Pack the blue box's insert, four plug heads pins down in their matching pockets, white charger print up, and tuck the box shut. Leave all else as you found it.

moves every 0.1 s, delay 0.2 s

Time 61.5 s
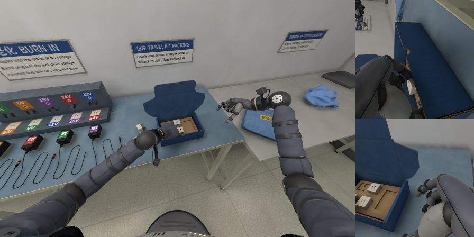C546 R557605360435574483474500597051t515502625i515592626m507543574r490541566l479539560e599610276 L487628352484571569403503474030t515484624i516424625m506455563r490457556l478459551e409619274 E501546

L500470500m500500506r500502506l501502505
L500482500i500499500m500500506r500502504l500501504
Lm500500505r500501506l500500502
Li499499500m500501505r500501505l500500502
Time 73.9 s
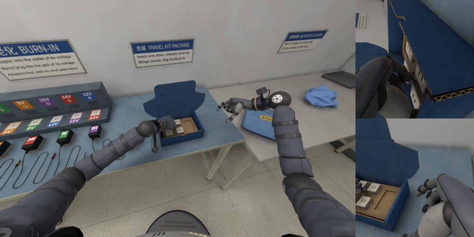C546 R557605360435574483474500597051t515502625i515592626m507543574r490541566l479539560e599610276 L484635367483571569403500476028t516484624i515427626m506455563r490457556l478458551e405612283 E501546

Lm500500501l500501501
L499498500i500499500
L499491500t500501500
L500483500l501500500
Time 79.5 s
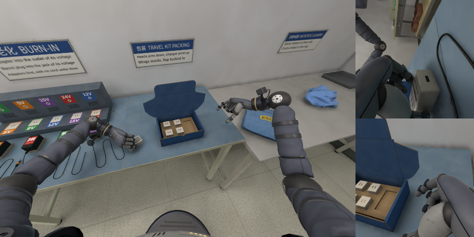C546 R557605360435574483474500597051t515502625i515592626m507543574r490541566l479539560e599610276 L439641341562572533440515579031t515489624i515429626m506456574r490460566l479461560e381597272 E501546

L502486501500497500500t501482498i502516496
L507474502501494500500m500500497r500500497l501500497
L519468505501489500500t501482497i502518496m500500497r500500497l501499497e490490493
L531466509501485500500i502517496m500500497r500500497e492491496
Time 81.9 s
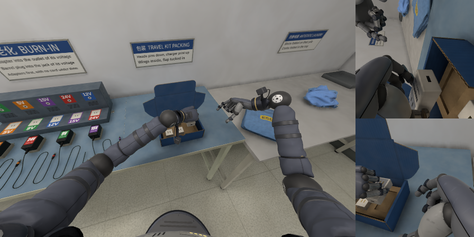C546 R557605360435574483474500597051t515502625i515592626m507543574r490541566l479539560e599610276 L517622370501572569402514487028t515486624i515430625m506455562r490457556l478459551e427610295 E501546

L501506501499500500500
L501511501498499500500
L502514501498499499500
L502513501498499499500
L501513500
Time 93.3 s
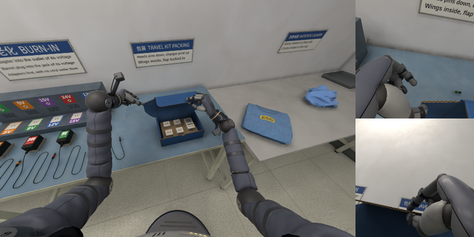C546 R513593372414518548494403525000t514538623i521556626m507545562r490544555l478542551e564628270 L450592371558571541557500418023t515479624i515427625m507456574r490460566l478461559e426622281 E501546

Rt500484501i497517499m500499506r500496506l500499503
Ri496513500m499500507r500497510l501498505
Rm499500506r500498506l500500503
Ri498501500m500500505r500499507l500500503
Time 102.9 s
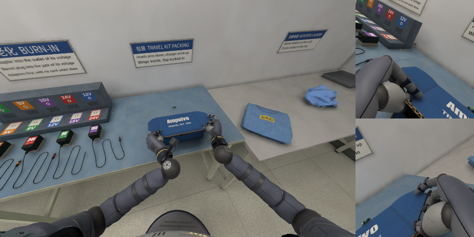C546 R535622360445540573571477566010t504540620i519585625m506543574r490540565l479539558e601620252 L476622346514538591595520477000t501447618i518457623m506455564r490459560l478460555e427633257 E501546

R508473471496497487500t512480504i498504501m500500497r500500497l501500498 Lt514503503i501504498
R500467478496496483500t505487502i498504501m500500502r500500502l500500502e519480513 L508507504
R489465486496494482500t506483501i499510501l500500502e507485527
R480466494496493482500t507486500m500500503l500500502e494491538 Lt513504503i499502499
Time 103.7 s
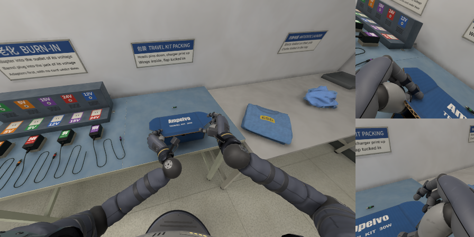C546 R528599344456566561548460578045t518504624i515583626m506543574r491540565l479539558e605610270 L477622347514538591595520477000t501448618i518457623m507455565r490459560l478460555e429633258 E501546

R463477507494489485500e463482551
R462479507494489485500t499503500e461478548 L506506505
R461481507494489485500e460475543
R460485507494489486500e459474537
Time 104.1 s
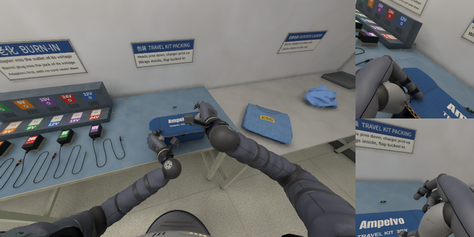C546 R512589345466580549525457587041t515508625i515584626m506543574r491540565l479539559e590603292 L477622346514538591595520477000t500448618i518458622m507455565r490459560l478460555e429633258 E501546

R460491506493488487500
R460500504493488487500e465478524
R466513503493488488500e478477518
R476527503492488488500e491485510 L506506505
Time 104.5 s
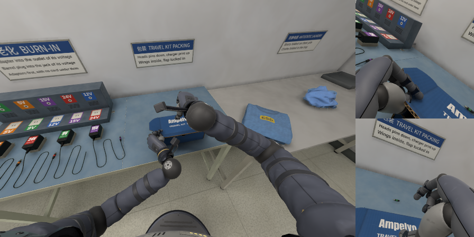C546 R495584346477590536501463593039t515510624i515584626m506543574r491540565l479539559e573592306 L477622346514538591595520477000t500449618i518458622m507455565r490459560l478460555e429633258 E501546

R487533503493489490500e498497502
R495532502494491493500
R500523502496494496500
R502512503498497498500
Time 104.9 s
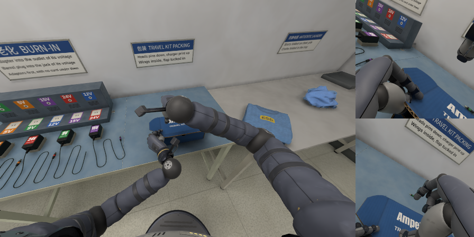C546 R485594346488596524480474595039t515510624i515584626m506543574r491540565l479539559e570589308 L477622346514538591595520477000t500449618i518458622m507455565r490459560l478460555e429633258 E501546

hold
hold
hold
hold
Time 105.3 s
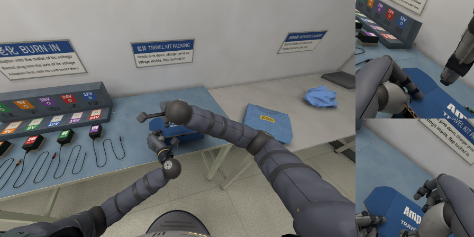C546 R485599346490597521476477594039t515510624i515584626m506543574r491540565l479539559e571590308 L477622346514538591595520477000t500449618i518458622m507455565r490459560l478460555e429633258 E501546

hold
R504501503
R504501504
hold
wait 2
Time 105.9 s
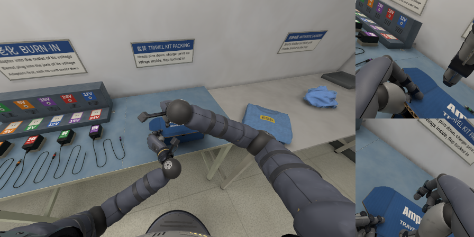C546 R485599347490597521476477594039t515510624i515584626m506543574r491540565l479539559e571590308 L477622346514538591595520477000t500449618i518458622m507455565r490459560l478460555e429633258 E501546

R502507503 Lt514505504i500499500m500501504r500500501l501500501
R502512504 Lt512515505i498487503m500501505r500500502l501501502
R502514504 Lt511526506i497475504m500500505r500499503l500501504
R501511504 L505504504t510529506i497472504m500501507r500500503l500501504
R501507503 L501500495497499501500t512531505i496467504l500500502
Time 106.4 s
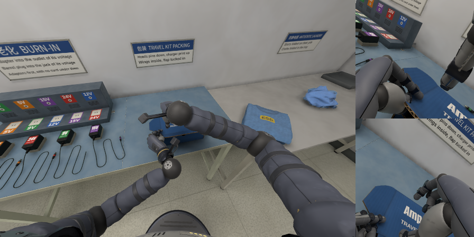C546 R485602347490597521476477594039t515510624i515584626m506543574r491540565l479539559e572592307 L477622346515538591595520476000t500451618i519457621m507456568r490459562l479460556e429633258 E501546

L498497485496500502500t516532504i496462503l500500501
L494496484494503507500t519532504i495464502m500500501r500501501e486498495
R502500499 L489498489493507511500t519528502i495471500
L484500497492510512500t521524501i495480499r500501501
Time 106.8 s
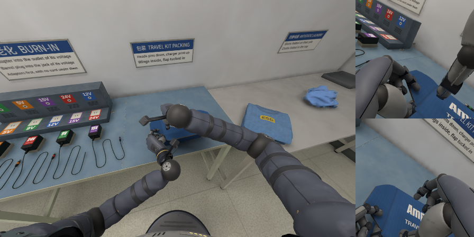C546 R485604347490597520476478594039t515510624i515584626m506543574r491540565l479539559e572592305 L476621342515541590594522474012t504471621i518431624m507457574r490459564l478461559e425632255 E501546

L481503503492511512500t508500501i497502500
L481503509492512512500t497479499i500520500m500500498r500500498l501500498
L483504512493513512500t494471498i501527499m500500497r500500497
L486503514494514512500m500500497r500500497l501499497e464479510
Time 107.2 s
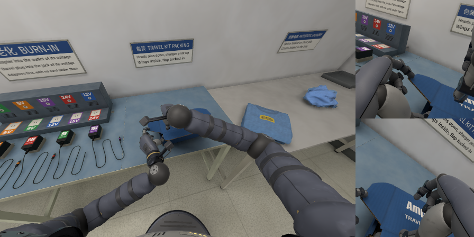C546 R485604347490597521476477594039t515510624i515584626m506543574r491540565l479539559e571593305 L469620341520552583583536457039t521488624i515413624m507457574r490460565l478461559e410628256 E501546

L488502514494514511500t499489498i501510498m500500497r500500497
L489502516494515511500t498513502i499491502m500500502r500500502l500500502
Rt499499500 L490503517495515511500m500500502r500500504l500501503
L491503517495515510500
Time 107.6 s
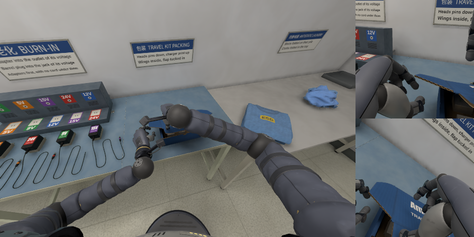C546 R485604347490597521476477594039t515510624i515584626m506543574r491540565l479539559e571592305 L464622347526564572565543438003t516465622i517437623m507457570r490460562l479460556e396618260 E501546

L493503517495516509500t500505501m500500502
L494503518496517509500
L495504518496517509500e479472512
Rt500499500 L496504518496517508500e482472513
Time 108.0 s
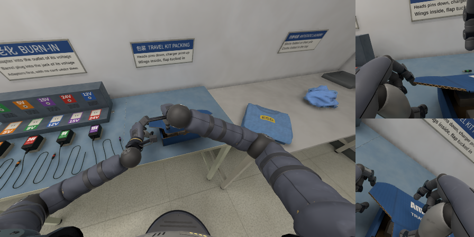C546 R485604347490597521476477594039t515510624i515584626m506543574r491540565l479539559e571592305 L461624353531572562545546424023t515480624i515426625m507457573r490460566l479461559e388610263 E501546

L496504518496517507500
L497504518496517507500
Rt500499500 L498505518497518507500
L499505518497518506500
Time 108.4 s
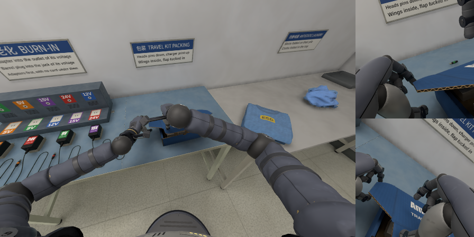C546 R485604347490597521476477594039t515510624i515584626m506543574r491540565l479539559e571592305 L459626361536580548515545412024t515480625i515426625m507457574r490460566l479461559e380597269 E501546

L500505518497518505500
L501505518497518504500
L503506518497518504500
L504505515497516503500
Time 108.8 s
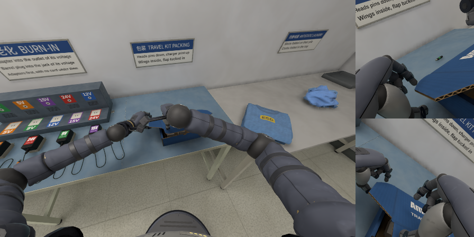C546 R485604347490597521476477594039t515510624i515584626m506543574r491540565l479539559e571592305 L459629369540585534487541410024t515480625i515426625m507457574r490460566l479461559e378586278 E501546

L505504511498514502500
Rt500499500 L506504508498512501500
R500503501499500500500 L508505506498511501500
R499507504498500500500 L509505505498510501500
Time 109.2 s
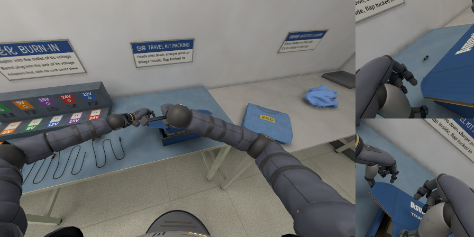C546 R485604347490597521476477594039t515509624i515584626m506543574r491540565l479539559e571592305 L461631374543588521466538414024t515480625i515426625m507457574r490460566l479461559e381571289 E501546

R499510505498500500500 L506504504499509502500
R498511507498500500500 L503502500499507502500
R497512510498500499500 L503502494499505501500
R496511511498500499500 L502502494
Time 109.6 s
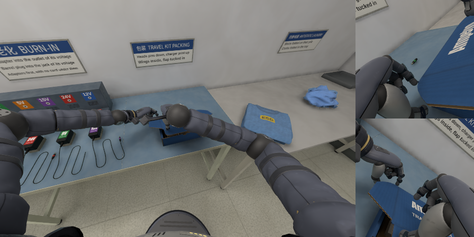C546 R484607349490598518476480595040t515509624i515584626m506543574r491540565l479539559e570593305 L464633376544589514453536419024t515480625i515426625m507457574r490460566l479461559e390553301 E501546

R496510512
R497510510503500501500
R499512507507500502500
R502515500512500503500
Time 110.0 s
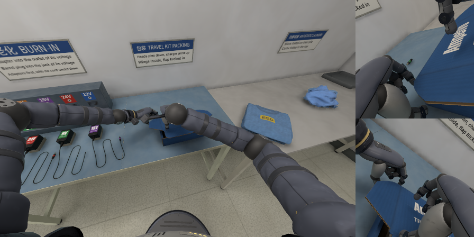C546 R483611354491598516476482595040t515509624i515584626m506543574r491540565l479539559e569594305 L465633375544589512450535421024t515480625i515426625m507457574r490460566l479461559e391552302 E501546

R503516494515500504500e516516486
R502517491516500505500
R502516492516500504500
R501512495511500503500
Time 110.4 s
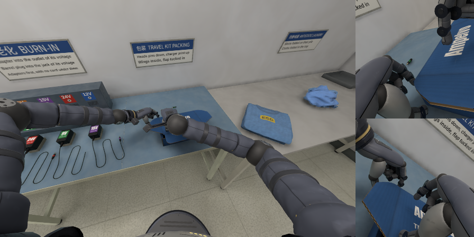C546 R483617354486593533477465591040t515509624i515584626m506543574r491540565l479539559e574601299 L465633375544589512450535421024t515480625i515426625m507457574r490460566l479461559e391552302 E501546

hold
hold
hold
hold
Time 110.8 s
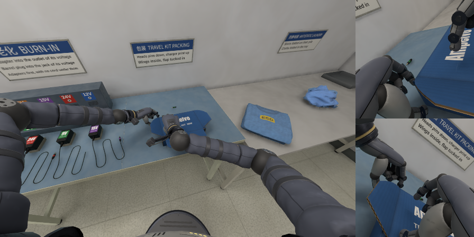C546 R483620353483588544478453586038t515510624i515584626m506543574r491540565l479539559e576604297 L465633375544589512450535421024t515480625i515426625m507457574r490460566l479461559e391552302 E501546

R501504498493500498500t501495501i500503500
R502504496486500496500
R501503495483500495500t500492500
R501504495483500495500t499491500e492489510
R501505497483500495500t499491499e492489510
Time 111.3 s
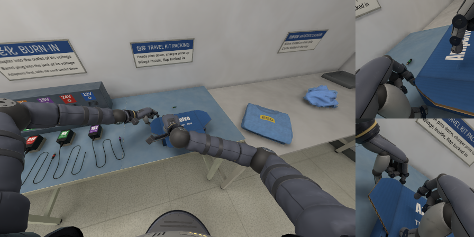C546 R484621351486594532477466591038t516512625i515586626m506543574r491540565l479539559e574602299 L465633374544589512450535420024t515480625i515426625m507457574r490460566l479461559e391552302 E501546

R501506498484500496500t499492499e491490509
R500508498487500497500e492495505
R500510499491500498500
R501512499495500498500
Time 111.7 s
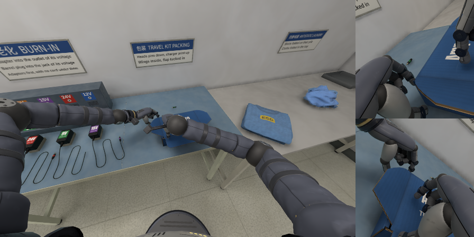C546 R484623349492599508475490596046t515505624i515587626m506543574r491540565l479539559e571598302 L465633374544589512450535420024t515480625i515426625m507457574r490460566l479461559e391552302 E501546

R501513499t501498500
Rt501506501i500495500
Rt501514501i501489500m500500497r499501498l500500498
Rt502520499i502482499r500500497
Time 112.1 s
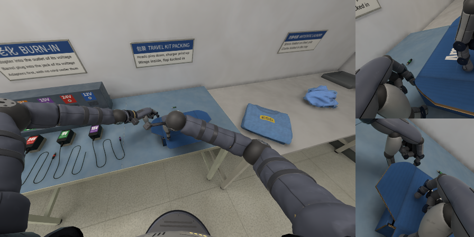C546 R484625349494600503475495597048t514503624i515588625m506543574r491540565l479539559e570598303 L465633375544589512450535421024t515480625i515426625m507457574r490460566l479461559e391552303 E501546

Rt502521499i502481499m500500497r500500497l501500497
R501512500m500500497r500500497
R501514501t502516500i501487500m500500497r500500497l501500498
R501516501t501511500i500493500m500500497r500500497l500500498
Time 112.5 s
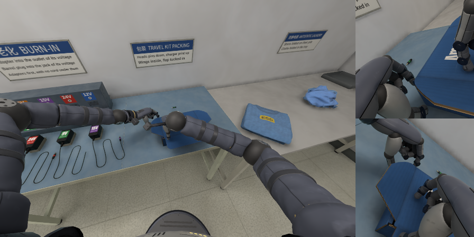C546 R484625349494600503475495597041t514507624i515583625m506543571r490540562l479540556e569598303 L465633375544589512450535421024t515480625i515426625m507457574r490460566l479461559e391552303 E501546

R501517501t501507500i500497500m500500497r500500497l500500498
Rt501505500i500499500m500500497r500501498l500501498
Rt501504500i500500501m500501498
Rt501502500i500501500m500501501r499502501l500501501
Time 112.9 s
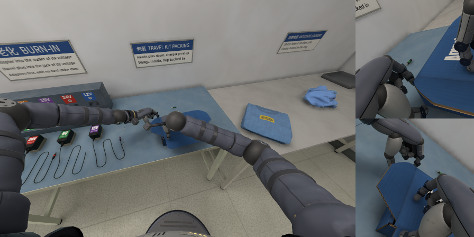C546 R484625349493600504475495597040t514508624i515582625m506543567r491540559l479540554e569598303 L465633375544589512450535421024t515480625i515426625m507457574r490460566l479461559e391552303 E501546

Rt501501500i500502500m500500503r499501502l500500502
R502516502498500499500t502505500i501498500m500500504r500500503l500499503 Lt500499500i500501500
R502507502t502511500i501492500 L495500505
R502494502t502517499i502486499m500500499r500501500l500500499 L488499509500498499500
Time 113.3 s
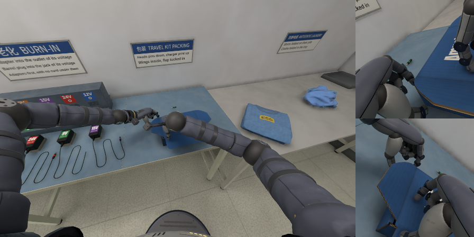C546 R484625349493600504475495597040t514508624i515582624m506544568r490541561l478540555e569598303 L465633375544589512450535421024t515480625i515426625m507457574r490460566l479461559e391552303 E501546

R502475502t502521498i502482498m500500497r500501497 L484497508501494498500
R503457500t501518498i501485498l501501498 L483495502502490497500
R505456497t501514498i501489499m500500497r500501497l501501498 L486493496503490496500
R508464498t499492502i498509502m500499503r500499502l501499502e504481509 L486492495503491496500e474550463
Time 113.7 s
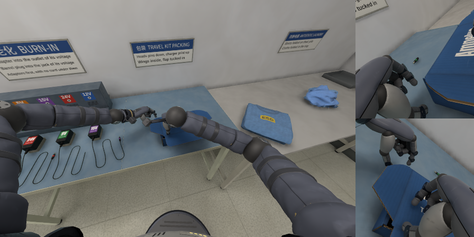C546 R485615348494600502475497597012t516528622i517565623m506544567r490542559l478540554e569594304 L460632376545588517458537417023t515480625i515427625m507457574r490460566l479461559e385556296 E501546

R511469500t498487503m500499508r500498508l500499503 L487492497503491497500e482545466
R517468503t499489502m500500508 L488490498503490496500e488541468
R514476502l500500502 L492492498502492497500
R507489500l500500502 L495496499
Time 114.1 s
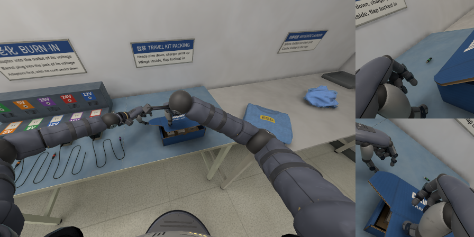C546 R490601348494600502475497597022t515521625i515573625m506543573r490540565l479540556e572587308 L454628375546585526471542414023t515480625i515427625m507457574r490460566l479461559e377575282 E501546

hold
Rl500500502
R500501501
hold
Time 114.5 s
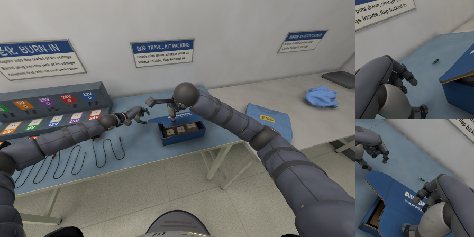C546 R492598348494600502475497597024t515520624i515574625m506544574r490540566l479540558e573585308 L453627375546584528475543413023t515480625i515427625m507457574r490460566l479461559e376578280 E501546

Rl500499501
R507491500501500501500 L498497497501498499500
R518477501503501504500 L494492493502493496500
R527466501504502506500 L490488490503489495500
